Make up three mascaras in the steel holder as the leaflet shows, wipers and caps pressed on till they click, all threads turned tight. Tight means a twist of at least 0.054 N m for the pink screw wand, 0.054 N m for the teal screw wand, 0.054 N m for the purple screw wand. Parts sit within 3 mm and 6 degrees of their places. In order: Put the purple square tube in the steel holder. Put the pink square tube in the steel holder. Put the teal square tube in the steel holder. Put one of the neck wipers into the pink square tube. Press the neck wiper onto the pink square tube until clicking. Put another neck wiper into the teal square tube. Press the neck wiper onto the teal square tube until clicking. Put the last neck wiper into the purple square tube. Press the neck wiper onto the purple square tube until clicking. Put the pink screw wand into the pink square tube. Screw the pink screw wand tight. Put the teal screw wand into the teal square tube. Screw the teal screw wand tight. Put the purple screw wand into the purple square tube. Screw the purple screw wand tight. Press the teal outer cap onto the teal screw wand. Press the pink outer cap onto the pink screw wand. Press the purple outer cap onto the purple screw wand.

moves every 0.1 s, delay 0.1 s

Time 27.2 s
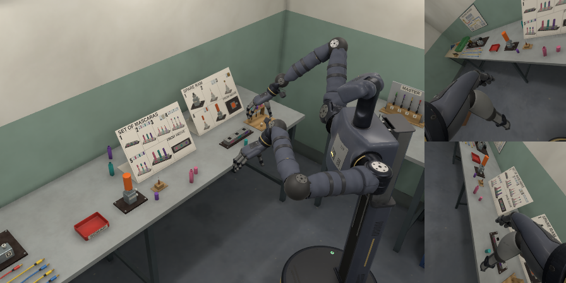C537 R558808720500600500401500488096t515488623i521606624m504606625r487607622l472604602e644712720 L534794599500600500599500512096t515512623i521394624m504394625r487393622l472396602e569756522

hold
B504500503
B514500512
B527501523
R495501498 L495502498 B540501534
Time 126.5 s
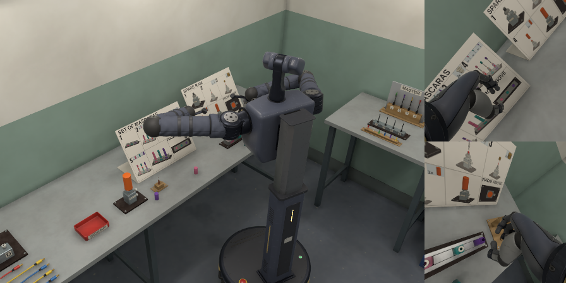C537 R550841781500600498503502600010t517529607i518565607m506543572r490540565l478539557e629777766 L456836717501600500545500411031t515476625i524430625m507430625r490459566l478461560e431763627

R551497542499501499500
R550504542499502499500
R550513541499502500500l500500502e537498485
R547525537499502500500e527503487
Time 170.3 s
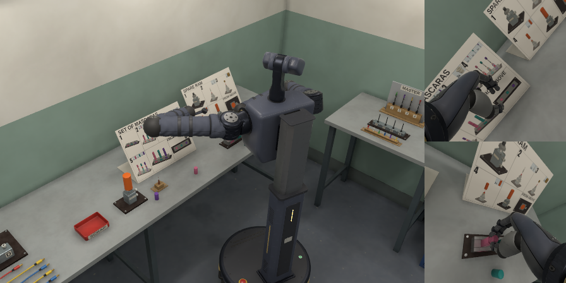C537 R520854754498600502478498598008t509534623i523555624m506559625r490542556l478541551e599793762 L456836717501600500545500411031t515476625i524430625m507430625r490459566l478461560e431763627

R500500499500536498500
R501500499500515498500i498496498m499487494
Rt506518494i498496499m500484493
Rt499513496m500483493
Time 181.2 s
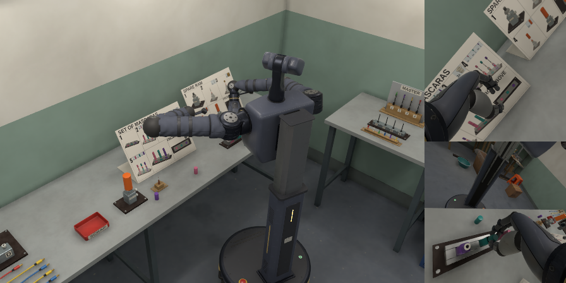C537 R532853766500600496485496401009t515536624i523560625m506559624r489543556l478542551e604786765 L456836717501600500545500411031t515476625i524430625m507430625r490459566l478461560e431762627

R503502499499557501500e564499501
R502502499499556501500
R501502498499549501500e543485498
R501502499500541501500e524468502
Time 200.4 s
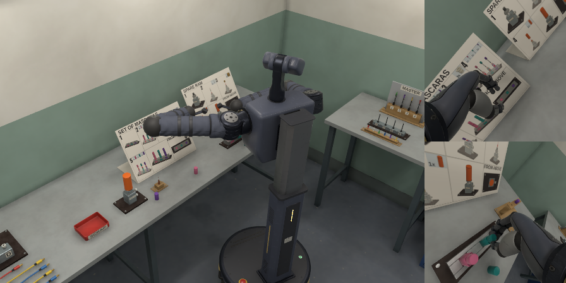C537 R532854765500600501531500595004t510537623i525558625m507554624r490543556l478542551e600791763 L456836718501600500545500411031t515476625i524430625m507430625r490459566l478461560e431762627

R500500500500500500500i496485494m499497499
Rm500501501
Rt514516494m500499499
hold
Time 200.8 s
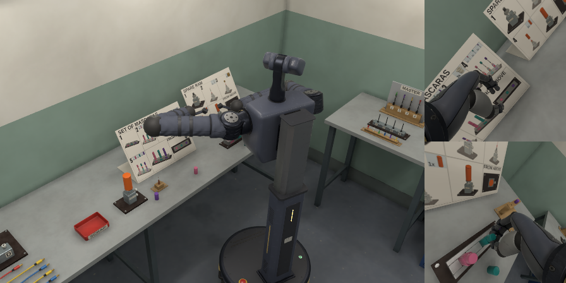C537 R532854765499600501530499595002t512537623i524559626m506549621r490543556l478542551e600791763 L457836717501600500545500411031t515476625i524430625m507430625r490459566l478461560e431762627

Rt512514495i497487495
R498499501t505506498i499494498m500500501
R497499501499501499500t499500500i500501500m500501501
Rt500498500i500502500m500503501
R498499500t501497500i500503500m500505501
R499499500499500500500t502496500i500504500m500506501
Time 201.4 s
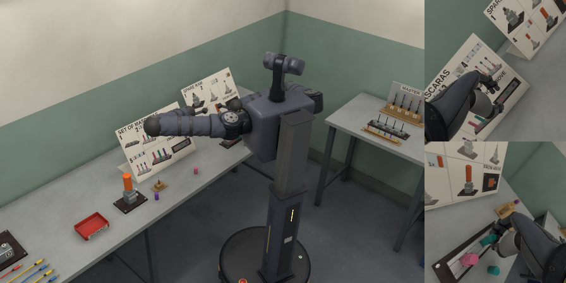C537 R532854765500600501531499595007t510535623i524562626m506551622r490543556l478542551e599791763 L456836717501600500545500411031t515476625i524430625m507430625r490459566l478461560e431762627

Rt503490501i500508500m500517502r500498504l500499503
Rt503490501m501520503r500499504
Rt503494501i500504500m501519502r500498507l501498506
Rm500506502l500499503
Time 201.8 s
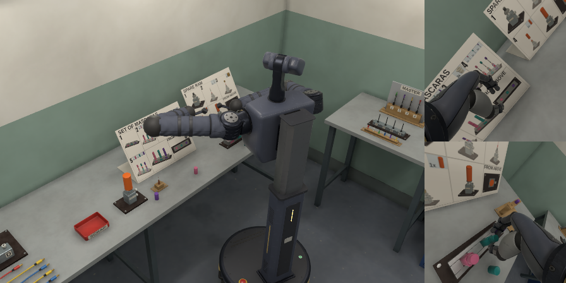C537 R531854765500600500531500595030t514525624i524569626m506571625r490542560l478540554e599791763 L456836718501600500545500411031t515476625i524430625m507430625r490459566l478461560e431762627

Rm500499501r500500504
R501499500m500496500r500500502l500500502
R501498500r500500502
R502488502500497500500
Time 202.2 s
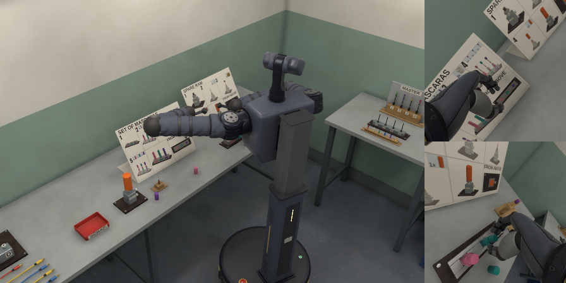C537 R531854765500600500531500595029t515525624i524569626m506570625r490541564l478540557e600791763 L456836717501600500545500411031t515476625i524430625m507430625r490459566l478461560e431762627

R503476505500493500500t500499500r500500502l501500502
R512473518500485500500r500499501
R522479533499476500500e548473509
R529486543499471500500e561474505
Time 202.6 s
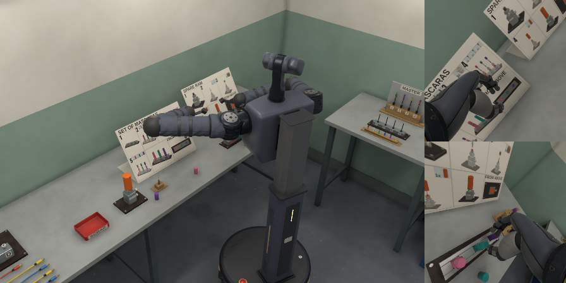C537 R534845771500600500515500599030t515525624i524569626m506569625r490540566l479540559e605786765 L456836717501600500545500411031t515476625i524430625m507430625r490459566l478461560e431762627

R531491546500469500500e564477499
R532495546500469500500
R531496546500469501500
R531497546500469501500
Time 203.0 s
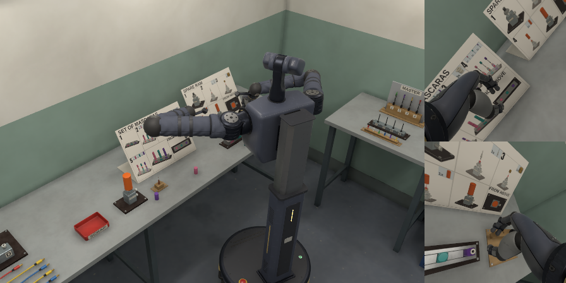C537 R549841792501600499465501594030t515524624i524569626m506569625r490540566l479540559e636775764 L456836718501600500545500411031t515476625i524430625m507430625r490459566l478461560e431763627

R531499545499469500500
R529501542500471500500e524490491
R525503538500475501500e513489495
R521506533500479501500e505494498
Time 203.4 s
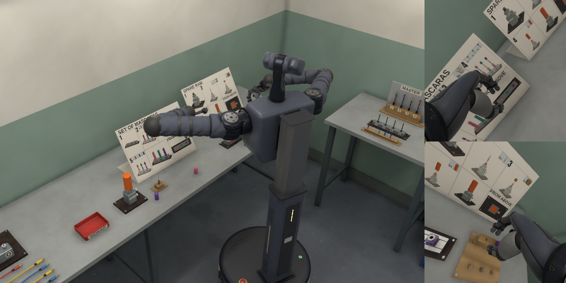C537 R560842810501600499430502572030t515524624i524569626m506569625r490540566l479540559e647771761 L457836718501600500545500411031t515476625i524430625m507430625r490459566l478461560e431762627

R516511527501485501500e501503499
R511513518501491501500e497507501
R506509508
hold
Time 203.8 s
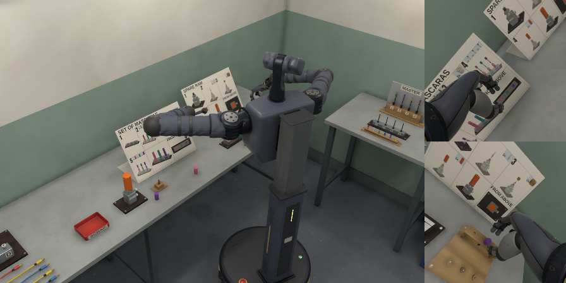C537 R565846818500600499420500560030t514524624i524569626m506569625r490540566l479540559e647772761 L456836718501600500545500411031t515476625i524430625m507430625r490459566l478461560e431762627

hold
hold
hold
hold
R501500500500499500500
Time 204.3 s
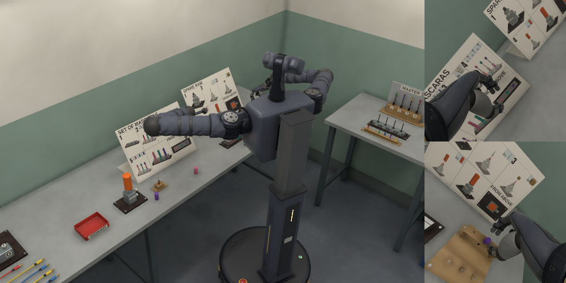C537 R565846818500600500420500560030t515524624i524569626m506569625r490540566l479540559e647773761 L456836718501600500545500411031t515476625i524430625m507430625r490459566l478461560e431762627

hold
hold
hold
R500504500
R499510500
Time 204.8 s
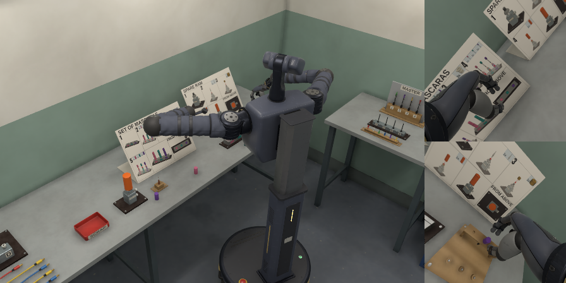C537 R566846818500600500420500560030t515524624i524569626m506569625r490540566l479540559e647773761 L456836718501600500545500411031t515476625i524430625m507430625r490459566l478461560e431762627

R499516500
R500519500
R500515499
R500507500
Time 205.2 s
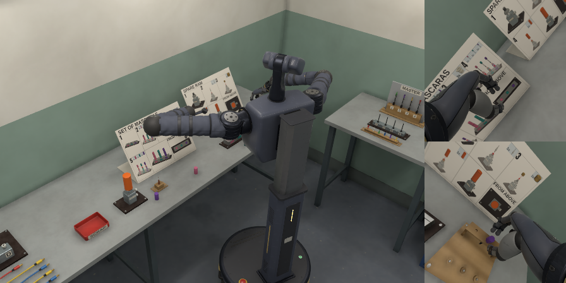C537 R565852818500600499420500560030t515524624i524569626m506569625r490540566l479540559e646775761 L456836718501600500545500411031t515476625i524430625m507430625r490459566l478461560e431762627

R500502500
hold
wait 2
Rt500507500i500490499m500492500
Rt500511500i500488499m500488500
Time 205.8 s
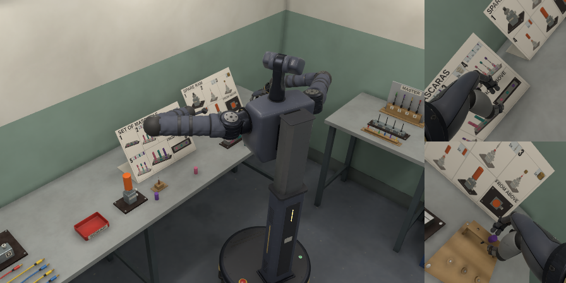C537 R565854818500600499420500560030t515524624i524569626m506569625r490540566l479540559e645776761 L456836718501600500545500411031t515476625i524430625m507430625r490459566l478461560e431762627

Rt500511500i500491500m500489500
Rt500503500i500495500m500495500
Rt501501499i499500500m500499499
Rt501508497i499496498m499496497r500501498l500500499
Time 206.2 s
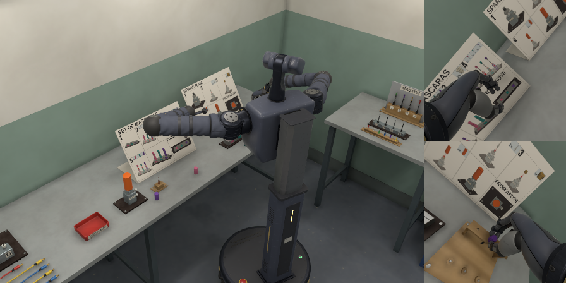C537 R565854818500600500420500560012t515532625i524559626m507560626r490540566l479540559e645776761 L456836718501600500545500411031t515476625i524430625m507430625r490459566l478461560e431762627

Rt502516494i499494497m499493496r500500497l500500497
Rt502517494i499492497m499492497
R500492500r500500497
R500477499t501515495r500500497l501501498
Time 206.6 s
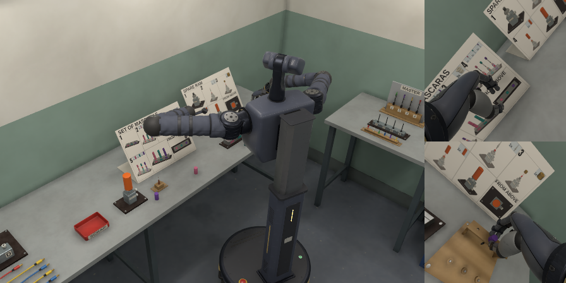C537 R565854818500600499420500560009t515535623i524558625m506559625r490540563l479540557e645776761 L456836718501600500545500411031t515476625i524430625m507430625r490459566l478461560e431762627

R500461500i498492497l501501498
R500452500r500500497l500501498e507479499
R498454497500493499500
R495464491500480499500r500500497l500500498
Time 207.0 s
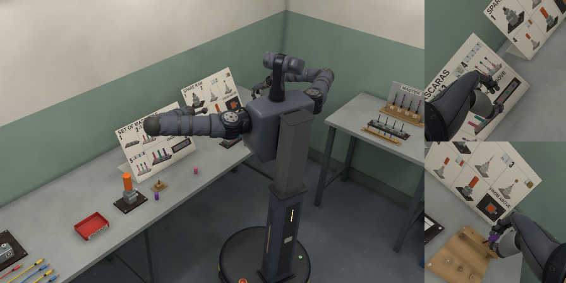C537 R565837818500600500419500559009t515535623i524558625m505558625r491540560l479541554e649769760 L456836718501600500545500411031t515476625i524430625m507430625r490459566l478461560e431763627

R492476486500469500500
R490487482499464500500t500514495r499501498l500501498
R488493479499462500500
R487496477500462500500
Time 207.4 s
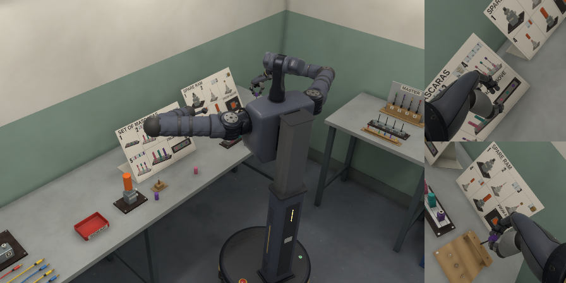C537 R562828813501600500403501525009t515535623i524558625m505558625r490540558l479541552e648770761 L456836718501600500545500411031t515476625i524430625m507430625r490459566l478461560e431762627

R486497477500462500500r500501499l500500499e479503508
R486498477499461500500
R486499477499461500500
R486500477500462500500m500492496r500502499
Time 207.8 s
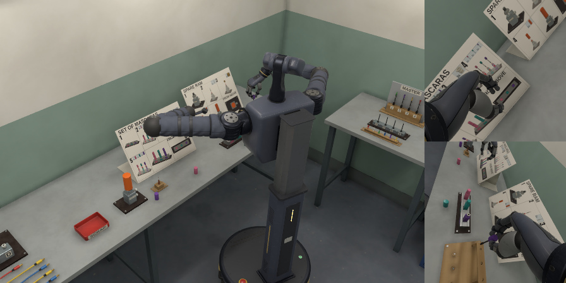C537 R557827803501600500405501469009t514535623i524558625m505558625r490541556l478542551e639772764 L456836717501600500545500411031t515476625i524430625m507430625r490459566l478461560e431763627

R487500477500462500500
R487501476500462500500e465501507
R486501476500462499500e464499505
R486502477500462499500e464498503
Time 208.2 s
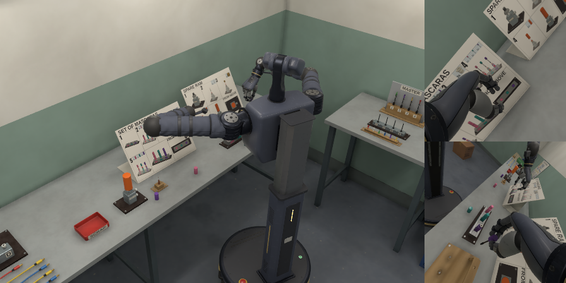C537 R551827793500600500436500423009t514535623i524558625m505558625r490543556l478542551e626774767 L456836718501600500545500411031t515476625i524430625m507430625r490459566l478461560e431762627

R487503477500462499500e464501502
R487504477499462500500e463500501
R488508479499467500500e469501499
R490512482500476500500
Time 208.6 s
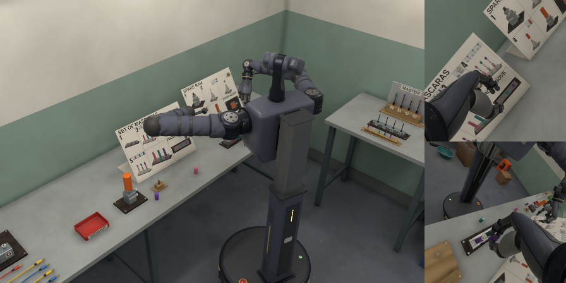C537 R545829782500600500494500400009t514535623i524558625m505558625r490543556l478542551e607774767 L456836718501600500545500411031t515476625i524430625m507430625r490459566l478461560e431762627

R493512487500485499500
R497507494
hold
hold
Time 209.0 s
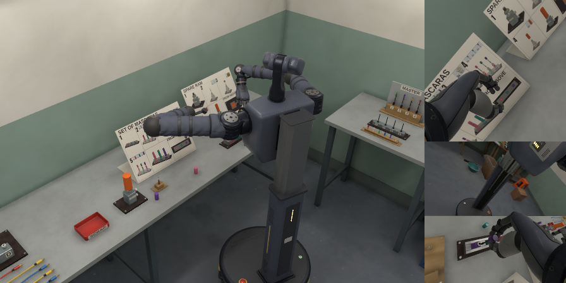C537 R542832777501600500513500401009t514535623i524558625m505558625r490543556l478542551e604775767 L456836718501600500545500411031t515476625i524430625m507430625r490459566l478461560e431762627

hold
R500500501499500500500
R501501502496500500500
R501502501496500499500
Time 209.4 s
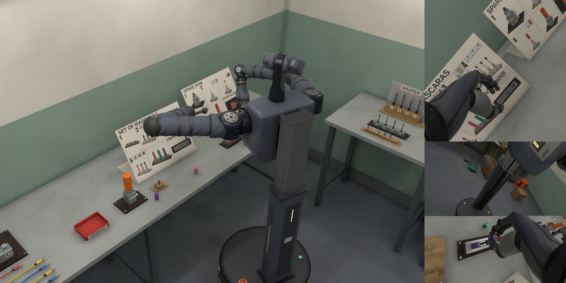C537 R543832778501600500513500401009t514535623i524558625m505558625r490543556l478542551e603775767 L456836718501600500545500411031t515476625i524430625m507430625r490459566l478461560e431762627

R501503501
R500504500
R500505500
R500505500
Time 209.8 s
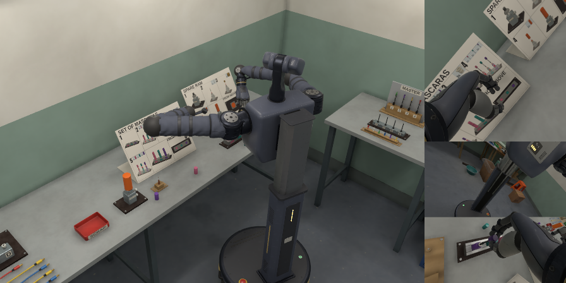C537 R543834778502600496512496401009t514535623i524558625m505558625r490543556l478542551e602777767 L456836718501600500545500411031t515476625i524430625m507430625r490459566l478461560e431762627

R500506500
R500505500
hold
hold
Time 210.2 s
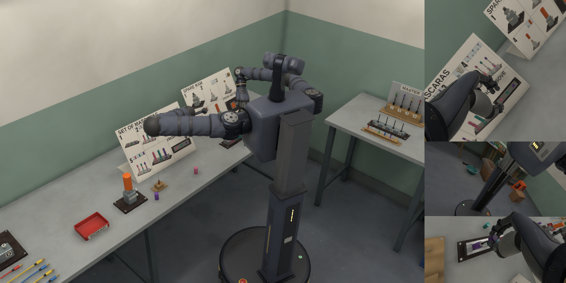C537 R543836778502600496513496401009t514535623i524558625m505558625r490543556l478542551e601778766 L456836718501600500545500411031t515476625i524430625m507430625r490459566l478461560e431762627

hold
hold
R500508500
R500516499499500501500
R500522499t500513496i498491497
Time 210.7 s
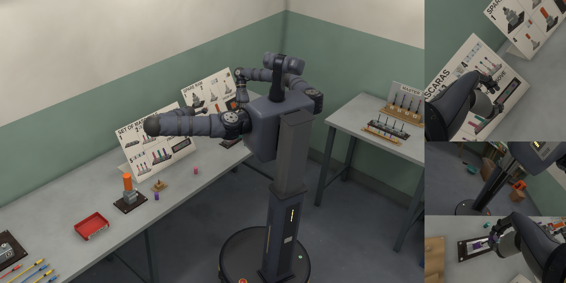C537 R543839778501600496513495401009t514535623i524558625m505558625r490543556l478542551e601780766 L456836717501600500545500411031t515476625i524430625m507430625r490459566l478461560e431762627

R500524500
R500525500
R500523500e493508498
R500517500
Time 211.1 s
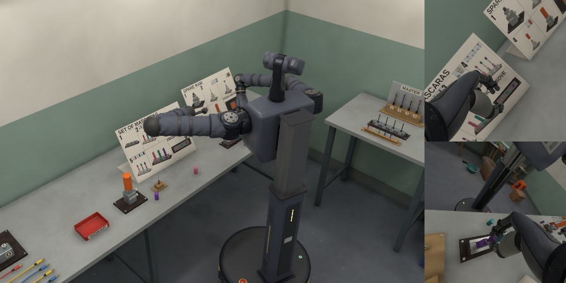C537 R543848778501600495513495401009t513534624i523557625m505558625r490543556l478542551e600784765 L456836718501600500545500411031t515476625i524430625m507430625r490459566l478461560e431762627

R500511500t502515495i499493497
R500507500
R501507500500504500500
R501507500500523500500
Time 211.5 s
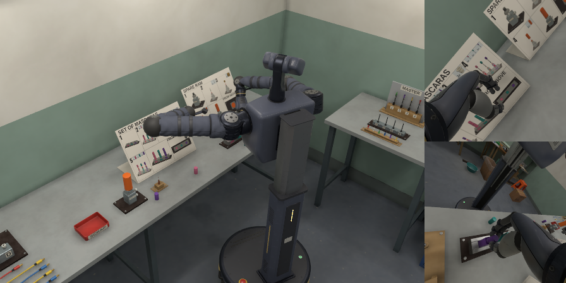C537 R543852778501600495512495401008t512534623i523557624m505557624r490543556l478542551e598785764 L456836717501600500545500411031t515476625i524430625m507430625r490459566l478461560e431762627

R502507500500544499500t503515495m500494498
R503504501500555500500e561504502
R504504500500557500500e564500498
R503504499499557500500t506514496e563498493
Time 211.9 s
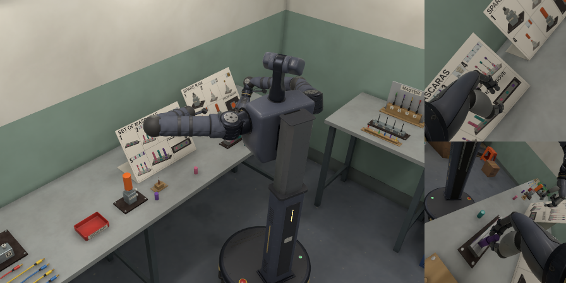C537 R543853778499600496443497418008t511534623i524557624m505557624r490543556l478542551e620787765 L457836717501600500545500411031t515476625i524430625m507430625r490459566l478461560e431762627

R500500498499556501500e556495491
R500498498500549501500e543485493
R500498498500541501500e526473498
R500498499500537501500i498491497e513462502
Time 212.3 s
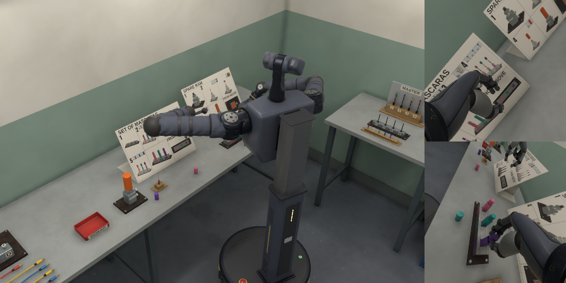C537 R543854777497600498403496475008t513534623i524558624m505557624r490543556l478542551e638781763 L456836717501600500545500411031t515476625i524430625m507430625r490459566l478461560e431762627

R500499499500531501500e504464503
R500499499500523501500
R500499498500519501500e496477503
R500499498499519500500e497485502
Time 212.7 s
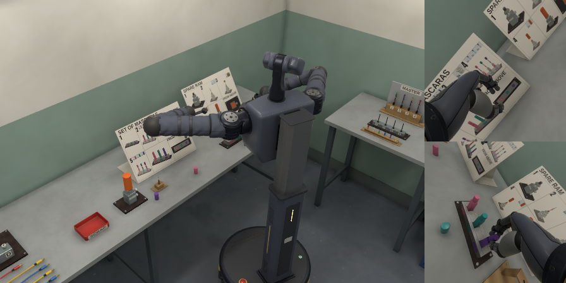C537 R543854777495600500401495512008t513535623i524558625m505557624r490543556l478542551e638768764 L456836718501600500545500411031t515476625i524430625m507430625r490459566l478461560e431762627

R500499498499519500500
R500500499500520500500e508513497
R500500499500526500500
R500500500500535500500
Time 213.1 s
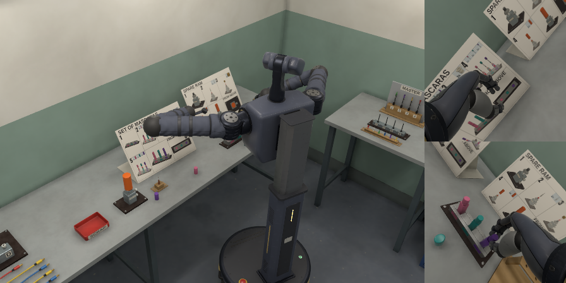C537 R543854777495600500409496542008t513534623i524558625m505557624r490543556l478542551e640772763 L456836718501600500545500411031t515476625i524430625m507430625r490459566l478461560e431762627

R499500500500541500500
R498500500500548500500t505514495i498490496m501495498e479526503
R498500500500553500500
R498500500500556500500e453522506
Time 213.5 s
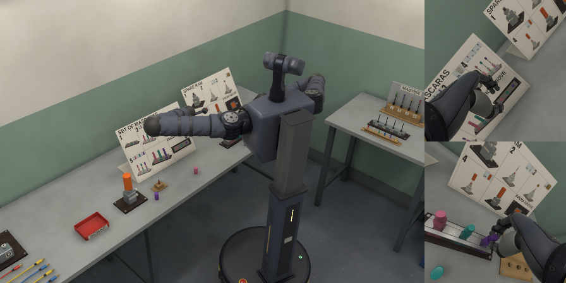C537 R543854777496600502447496585008t514534623i524558625m506557624r490543556l478542551e637781763 L457836718501600500545500411031t515476625i524430625m507430625r490459566l478461560e431762627

R498500499500557499500
R498500499500557499500
R499500499499554498500e449521496
R499500499499534498500
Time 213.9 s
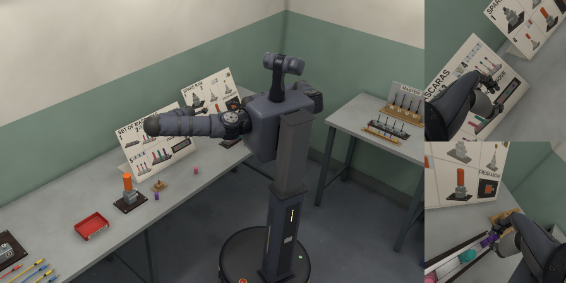C537 R542854777498600505526496597008t515534623i524558625m507557624r490543556l478542551e618792764 L456836718501600500545500411031t515476625i524430625m507430625r490459566l478461560e431762627

R499500499500513499500
hold
hold
R500500499499500499500t502511497i498492497m500497499
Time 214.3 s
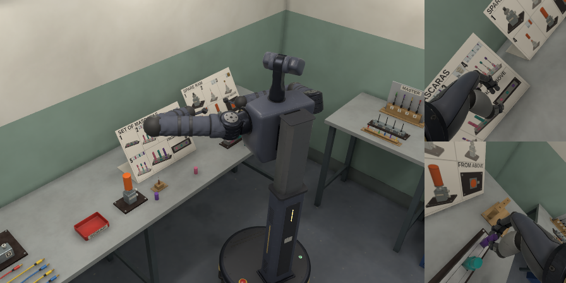C537 R542853777500600505545496589008t515534623i524558625m507557624r490543556l478542551e610794763 L457836718501600500545500411031t515476625i524430625m507430625r490459566l478461560e431762627

Rt501504499i499497499m500499500
Rt500499500i500501500m500501500
R500499500500496500500t500498500i500502500m500502500
R501500500500477501500t500497500i500503500m500504500
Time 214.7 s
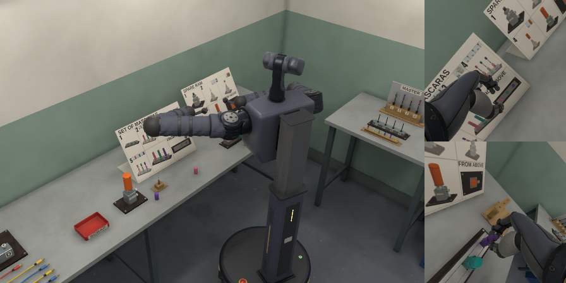C537 R542853777501600504544496589011t514533624i525560625m507558625r490543556l478542551e609794763 L456836718501600500545500411031t515476625i524430625m507430625r490459566l478461560e431762627

R501501500500456501500t500496500i500504500m500505500e540482505
R502500499500446501500t501495500i500506500m500509500r500498504l500499504
R503499499500444501500m500506500l500499503e553476499
R502499499500443501500m500504501r500498507l501498506
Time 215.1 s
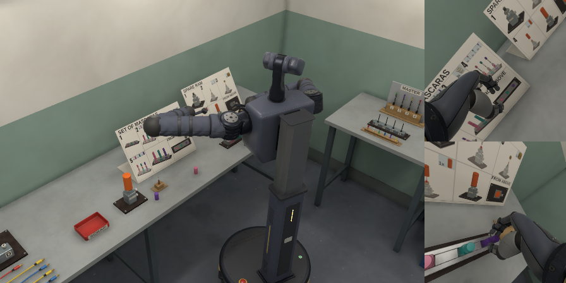C537 R542854777498600504484496599022t515528624i525565625m507565624r490542558l478541553e623789765 L456836718501600500545500411031t515476625i524430625m507430625r490459566l478461560e431762627

R501499499501444501500t500499501r500500504l500499503
R501500499500449501500i499501501r500500503l500500503e530475495
R502500500500454500500i499500500r500500502l500500502
R501499501500461501500r500500502
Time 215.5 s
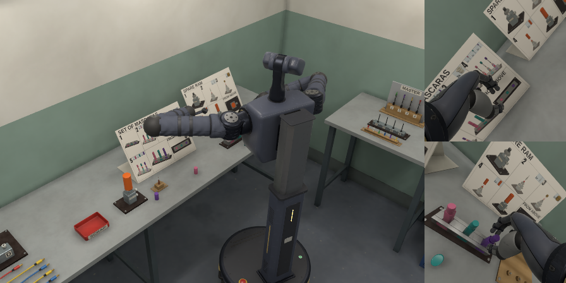C537 R543854776496600501419496559026t515526625i524568626m507567625r490541563l478540557e640779763 L456836718501600500545500411031t515476625i524430625m507430625r490459566l478461560e431762627

R500499502500471501500r500500502
R500498502500479501500r500500502l501500501
R500499502500482500500
R500499502500483500500r500499501e492491502
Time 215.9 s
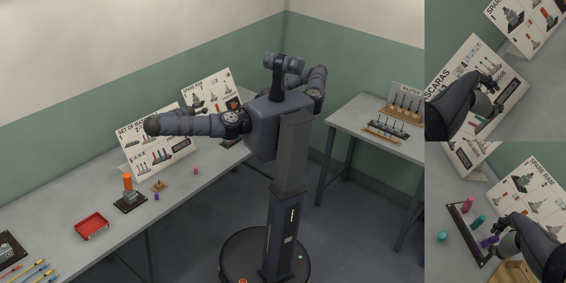C537 R543853776495600500402495522026t515526625i524567625m507567625r490541565l479539559e639768764 L456836718501600500545500411031t515476625i524430625m507430625r490459566l478461560e431762627

R500499502501483500500
R501501500500481500500e509523497
R501500500500475500500e507537496
R501500500500469500500e501541496
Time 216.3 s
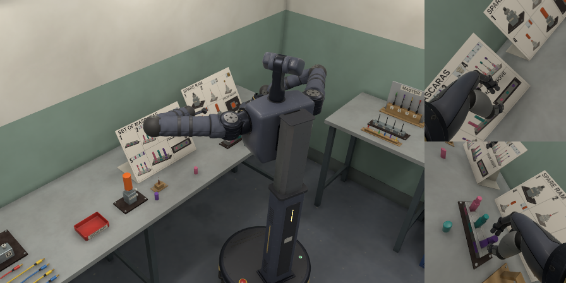C537 R543853777496600499401496489026t515527625i524567625m507567625r490540566l479540559e639773764 L456836718501600500545500411031t515476625i524430625m507430625r490459566l478461560e431762627

R500500500501465500500e490537498
R499500501501459500500
R499500501501450499500
R499499501501445499500
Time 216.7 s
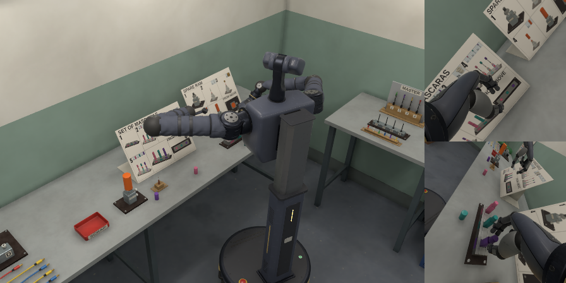C537 R543853777497600498424496435026t515527625i524567625m507567625r490540566l479540559e629785765 L456836718501600500545500411031t515476625i524430625m507430625r490459566l478461560e431762627

R499499500502443499500
R499499500502443498500e439496503
R498499500502444498500e439489500
R499498501502460498500
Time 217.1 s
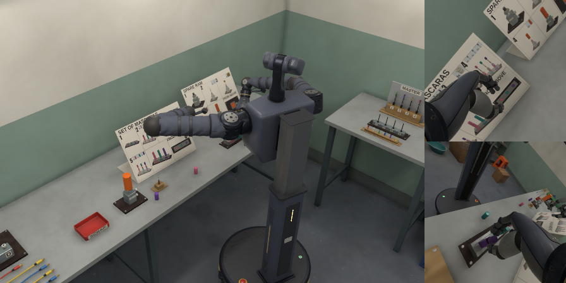C537 R543853777499600498496498400026t515527625i524567625m507567625r490540566l479540559e605785766 L456836718501600500545500411031t515476625i524430625m507430625r490459566l478461560e431762627

R500499501502482498500
hold
hold
hold
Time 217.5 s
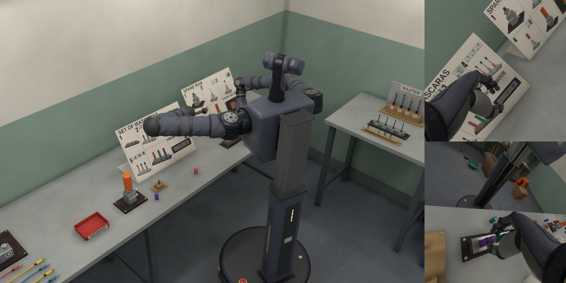C537 R543853777500600499512499401026t515527625i524567625m507567625r490540566l479540559e600784765 L456836718501600500545500411031t515476625i524430625m507430625r490459566l478461560e431762627

hold
R499500500
R499500501
hold
